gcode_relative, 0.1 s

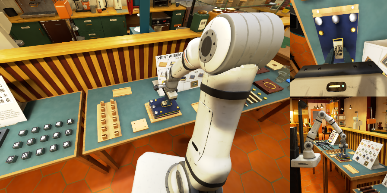R 484 90 81, 1 0 -100, 91 42 1, 27. Base. Head 9 49. Camera 1 162 667, 65 10 -75, 16 -99 0

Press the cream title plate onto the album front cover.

G91 G1 X0.0 Y0.0 Z0.0 A0.0 B0.0 C0.0 S0.2
